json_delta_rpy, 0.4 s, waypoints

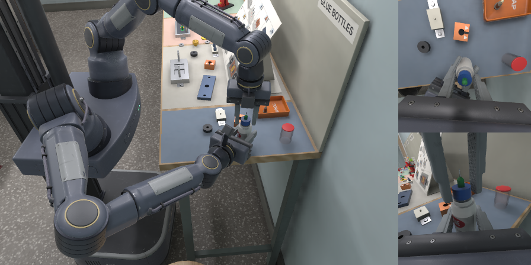R 553 -100 42, 49 85 -17, 87 -50 0, 40. L 548 -111 99, 0 0 -100, 100 -8 0, 36. Base. Camera 486 -771 681, -8 72 -69, 100 8 -3

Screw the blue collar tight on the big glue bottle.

{"right": {"position": {"x": 0.1, "y": 0.1, "z": 0.0}, "rotation": {"roll": 0.1, "pitch": 0.0, "yaw": -0.4}, "grip": 0.29}, "left": {"position": {"x": -0.1, "y": 0.9, "z": 0.7}, "rotation": {"roll": 0.0, "pitch": 0.0, "yaw": -0.2}, "grip": 0.21}, "base": {"forward": 0.2, "left": 0.1, "turn_left": 0.0}}
